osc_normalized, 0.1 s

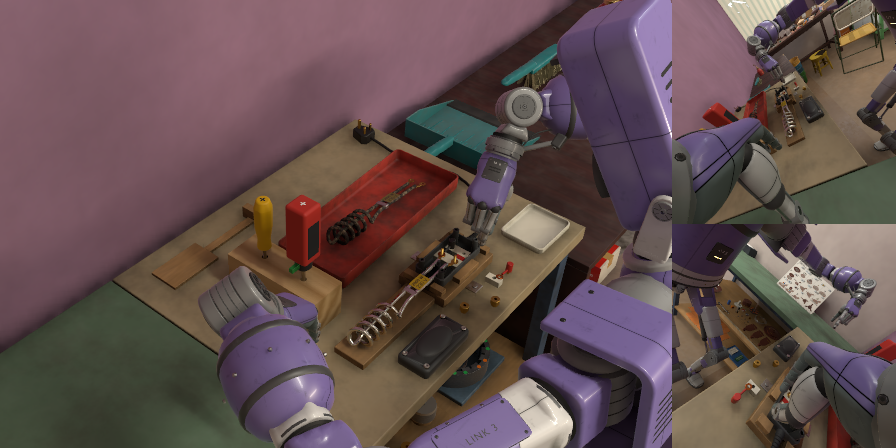R 434 -146 928, 2 8 -100, -28 96 8, 9, tips 16 30 124, 15 64 125, 6 44 71, -10 40 65. L 435 324 983, 1 0 -100, -23 97 0, 66, tips 15 8 124, 16 -102 125, 6 -43 74, -10 -40 66. Base. Camera -154 909 1926, 51 -57 -64, -74 -68 2

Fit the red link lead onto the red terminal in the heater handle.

[-0.057, -0.027, 0.003, 0.007, -0.016, 0.171, 0.81, 0.000, 0.000, 0.000, 0.000, 0.000, 0.000, 0.000, -0.008, 0.006, 0.000, 0.000, 0.000, 0.000, 0.000, 0.000, 0.000, 0.000, 0.000, -0.37, 0.000, 0.000, 0.000, 0.000, 0.000, 0.000, 0.000, 0.000, 0.000, 0.000, 0.000, 0.000, 0.000, 0.000, 0.000]
